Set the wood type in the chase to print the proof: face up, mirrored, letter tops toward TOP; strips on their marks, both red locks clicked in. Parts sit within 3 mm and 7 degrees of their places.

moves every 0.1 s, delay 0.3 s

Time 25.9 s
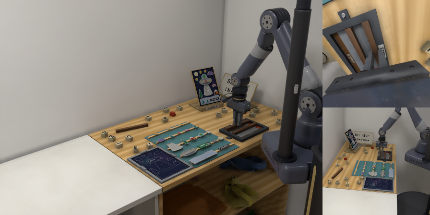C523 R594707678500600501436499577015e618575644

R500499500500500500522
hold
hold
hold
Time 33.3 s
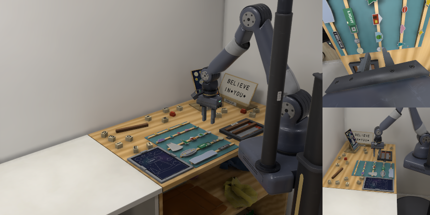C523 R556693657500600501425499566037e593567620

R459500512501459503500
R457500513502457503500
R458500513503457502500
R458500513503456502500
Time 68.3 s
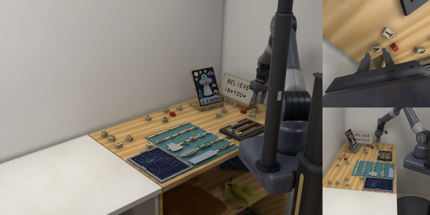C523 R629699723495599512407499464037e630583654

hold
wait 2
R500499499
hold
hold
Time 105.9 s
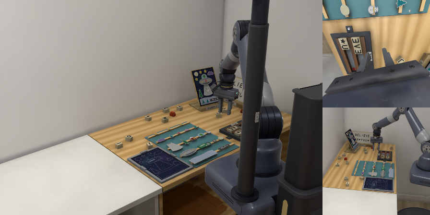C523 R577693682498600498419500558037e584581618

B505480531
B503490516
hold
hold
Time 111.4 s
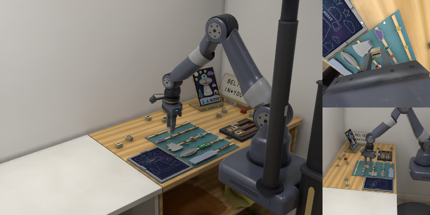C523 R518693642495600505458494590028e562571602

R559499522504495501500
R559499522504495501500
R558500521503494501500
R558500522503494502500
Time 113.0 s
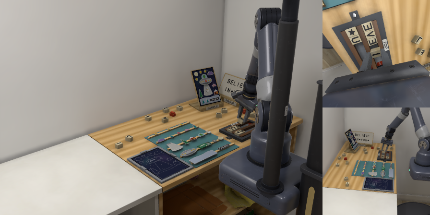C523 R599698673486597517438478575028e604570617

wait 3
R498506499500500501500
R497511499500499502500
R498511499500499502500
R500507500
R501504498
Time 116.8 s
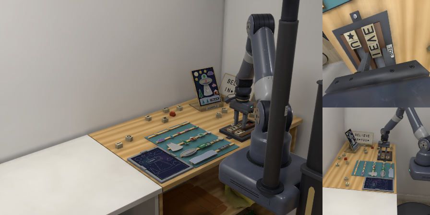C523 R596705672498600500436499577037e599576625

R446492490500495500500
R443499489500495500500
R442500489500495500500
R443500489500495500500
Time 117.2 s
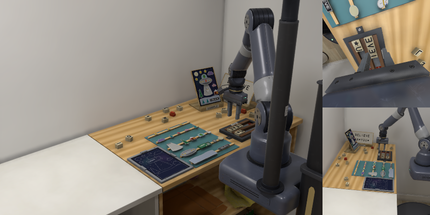C523 R585693670498600500434499575037e594570617

R443500489500495501500
R441500489500495501500
R442500489500495500500
R442500489500494500500
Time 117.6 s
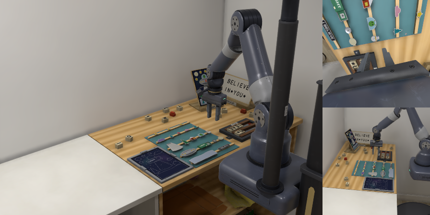C523 R560693666499600500428499569037e581571615

R443499490500494500500
R443500490500495501500
R443500490500495501500
R443499489500495500500
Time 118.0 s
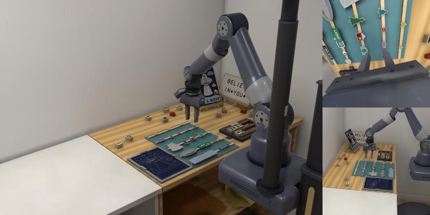C523 R534693662499600500423499563037e568575613

R443499489500495500500
R443500489500495501500
R443500490500495501500
R443499490500495500500
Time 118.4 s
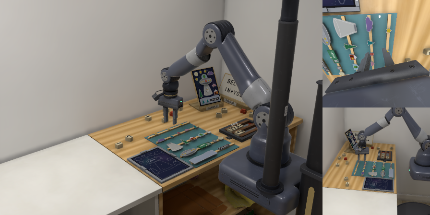C523 R509693657500600500418500557037e555582611

R443500489500495500500
R447504490500495500500
R453508491500495501500
R470513495
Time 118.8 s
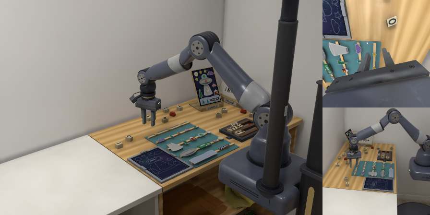C523 R483693653500600500414500551037e542593609

R487516498
R498511500
hold
hold
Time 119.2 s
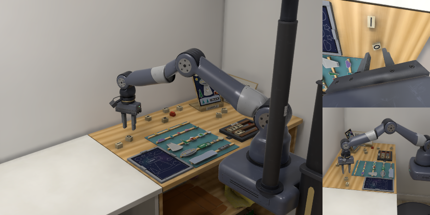C523 R464697650500600500411500546037e531608608

hold
hold
hold
R502499500
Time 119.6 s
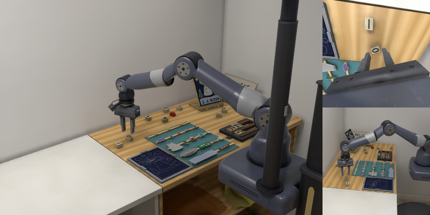C523 R463700650500600500411500546037e530610608

hold
R502498500
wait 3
R502507500
R503515500500501500500
R503518500
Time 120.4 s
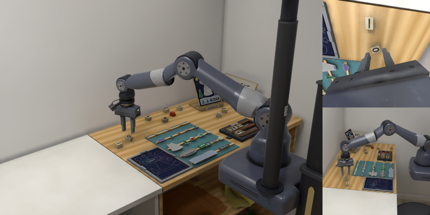C523 R463700650500600500411500546037e530610608

R502515500
R501508500
R501502500
hold
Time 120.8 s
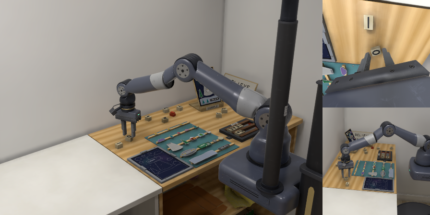C523 R464706650500600500411500547037e529612609

hold
R501499500500500500483
hold
hold
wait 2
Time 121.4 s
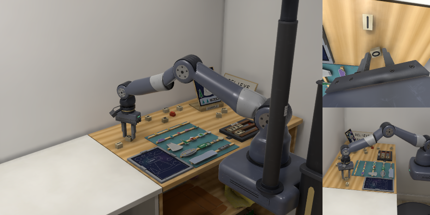C523 R464708650500600500411500546036e529614609

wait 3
R501489499
R503478500
R514467501500501500500
R528463503499502499500
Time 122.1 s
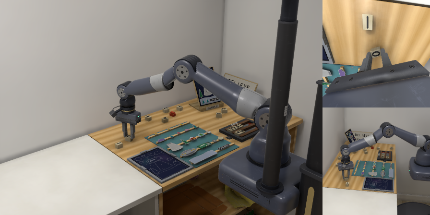C523 R464708650500600500411500546028e529614609

R543474504498504498500
R555490505498505498500
R560498506498505498500
R561499506498505498500
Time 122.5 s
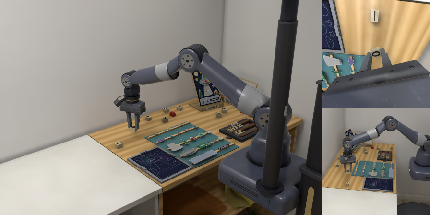C523 R472694651500600499412501548028e534603608

R560499506498505497500
R562499506498505497500
R562499506498505498500
R560499505498505498500
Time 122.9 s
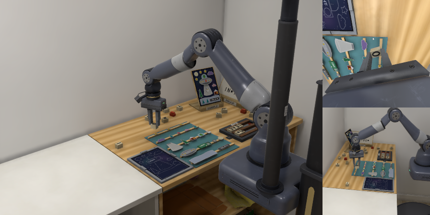C523 R497694653503600496417505555028e546588610

R560499505498505497500
R560499506498504497500
R561499506498505497500
R560499505498505497500
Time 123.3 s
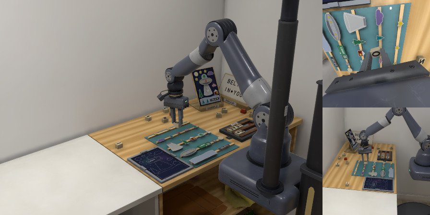C523 R523693655506600493421509561028e559579612

R561499506498505497500
R560499506499505497500
R560499506499505497500
R560499506498505497500
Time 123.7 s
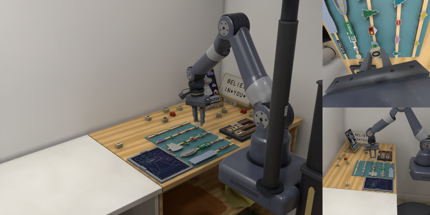C523 R549693657509599489426514566028e571574614

R559499506498504497500
R559500505499504497500
R557502505499504497500
R551505504499504497500
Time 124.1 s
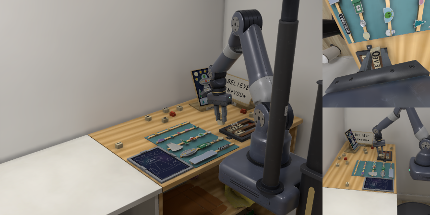C523 R575693660511598486432518571028e583572616

R535511501499503498500
R518515499
R506510499
hold
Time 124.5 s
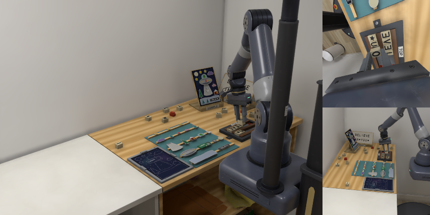C523 R598695662514598483437522575028e595572619

R500500499
hold
R500501500
R499505500500501501500
R499509500499501502500
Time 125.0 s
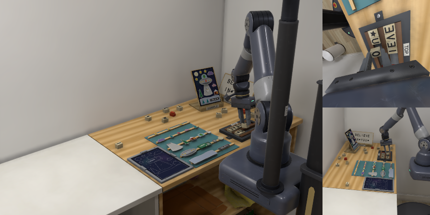C523 R601699661514597483437522575028e597574622

R499510499
R500507500
R499504501
R498501502
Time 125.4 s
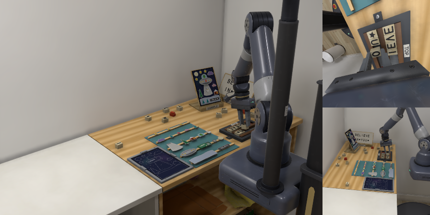C523 R601701661513598482438522575028e597575623

R498500501501500501500
R500500500503500503500
R500502499507500507500
R500504499511500509500
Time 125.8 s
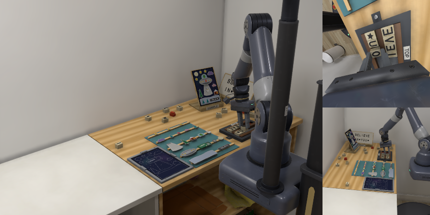C523 R600703662513597482438522575028e597576625

R500505498511501508500
R500505497509501507500
R499506497505500504500
R499505498
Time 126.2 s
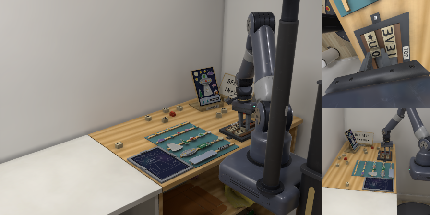C523 R600704661504599491436510576028e599574623

R499503499
hold
hold
hold
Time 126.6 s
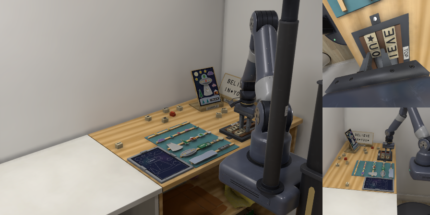C523 R600707661498600499436500577028e601573622

hold
R500499500
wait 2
R500500499
R500500499500500501510
R500500499500500501509
R500500500500500500500
R500499500
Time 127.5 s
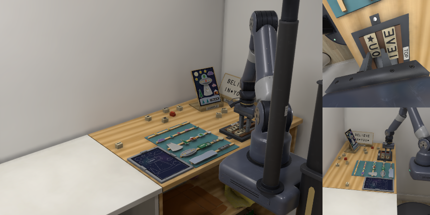C523 R600707661498600499436500577028e601573622

hold
hold
hold
hold
R500500499
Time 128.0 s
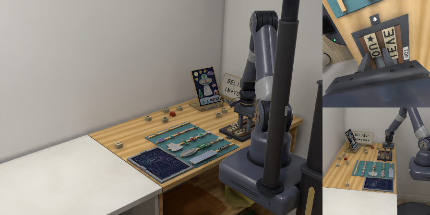C523 R600706661498600499436500577037e601573622

R499501499
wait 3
R500491500
R500480502500499500500
R496470512501494500500
R490468525501489500500
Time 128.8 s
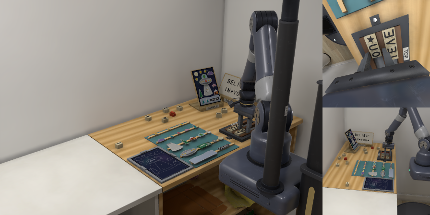C523 R599707660498600499436500577037e601574622

R483478539500482500500
R478491549500478500500
R475499553501476500500
R475500553501475500500
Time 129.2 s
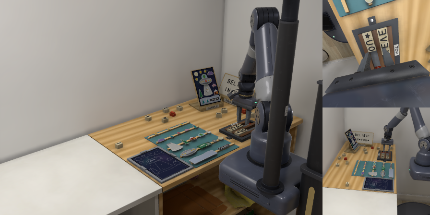C523 R597696666498600499430499572037e600569616

R477500552501476500500
R477501553501476500500
R478505549501478500500
R480509543502480500500
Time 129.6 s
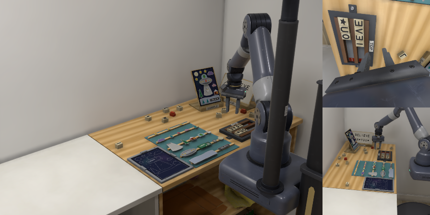C523 R588693688499600499410499543037e595578627

R489514527502487500500
R495516512501494500500
R499510502
hold
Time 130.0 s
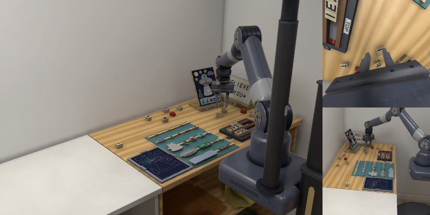C523 R578696709500600499401500511037e590593639

R501500499
hold
R500501499
R500507497
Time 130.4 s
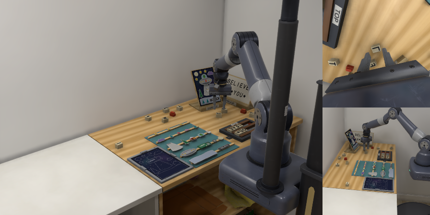C523 R577700712500600500400500506037e589597642

R499514496
R500516496
R500514498
R501508499
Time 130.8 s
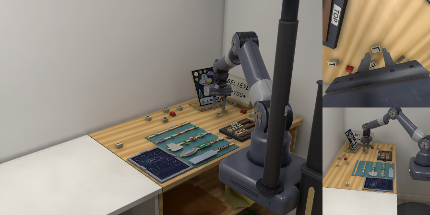C523 R577702712500600500400500506037e589598642

hold
hold
hold
R500499499
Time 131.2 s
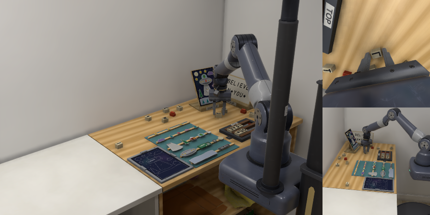C523 R577708711500600500400500506037e588601643

hold
hold
R500498499
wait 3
R500500499500500500483
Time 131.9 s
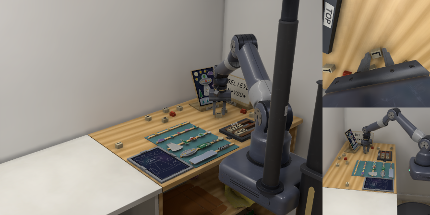C523 R577708711500600500400500506037e588601643

hold
hold
R501499499
hold
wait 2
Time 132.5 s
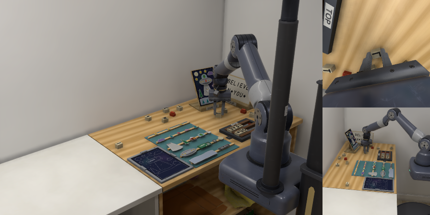C523 R576708711500600500400500506028e588601643

hold
R500488499
R501476498501497500500
R506468492502486501500
R511466485502473501500
R515476479503464501500
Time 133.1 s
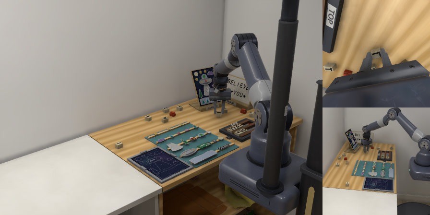C523 R577705711500600500400500506028e588599643

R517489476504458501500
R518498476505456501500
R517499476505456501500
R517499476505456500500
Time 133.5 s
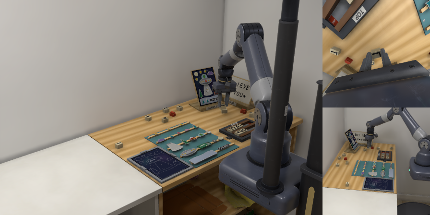C523 R581694704498600504407499464028e591587635

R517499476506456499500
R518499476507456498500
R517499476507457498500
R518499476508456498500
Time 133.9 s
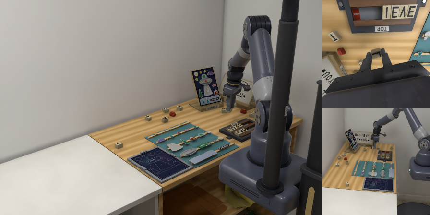C523 R589693694493599508449504414029e596579628

R517500476508456497500
R517502476508457496500
R516505478508458496500
R510510486506470497500
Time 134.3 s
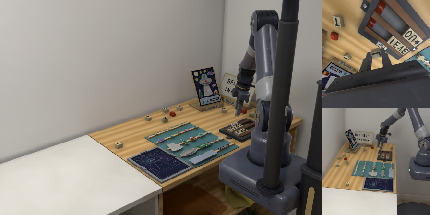C523 R596693684489598514511515402028e602573621

R504515493504482498500
R501511498502493499500
hold
hold
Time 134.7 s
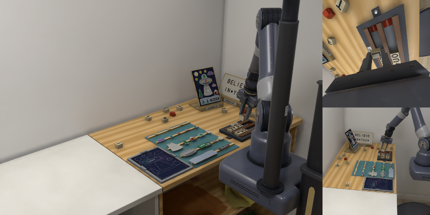C523 R601697676486598517559522422028e606570618

R502499500500499501500
R503500501
R503505501
R501509500
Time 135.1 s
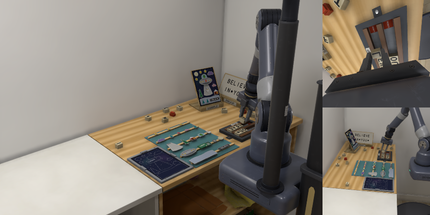C523 R602699676486597517562523425028e606571619

R500509499
R500507499
R501504498
R502501498499500500500
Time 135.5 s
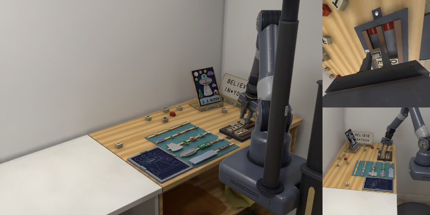C523 R603701676485597517562523425028e607573621

R502500498498500499500
R501501499497500498500
R499503500494500495500
R498504500490500492500
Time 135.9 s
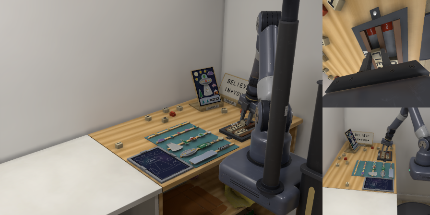C523 R603703676485598516562522425028e607574622

R497505499490500491500
R497505499492500492500
R497505499495500495500
R498505499
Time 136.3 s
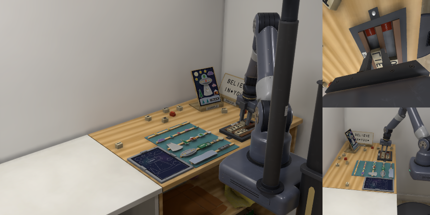C523 R602704676493600506563509423028e605576625

R500503499
hold
hold
hold
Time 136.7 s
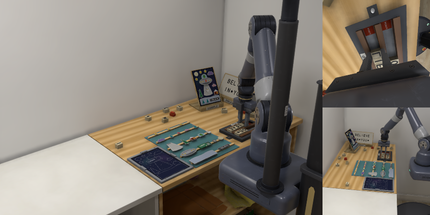C523 R601706676500600499564500423028e602579628

R500499499
hold
R500499500
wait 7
R501500500500500500510
R501500500500500500509
hold
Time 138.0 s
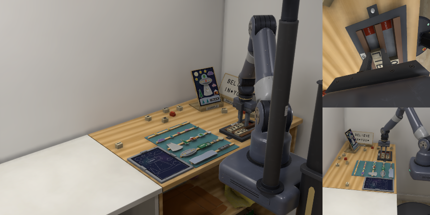C523 R601706676499600500564500423028e602579628

hold
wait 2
R500488500
R497477502500501501500
R486470511501509502500
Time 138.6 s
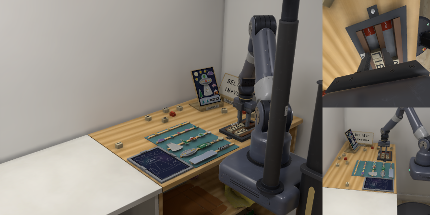C523 R602706676499600500564500423037e602579628

R472470521502518502500
R459480531503525503500
R452493536503529505500
R449500539503531506500
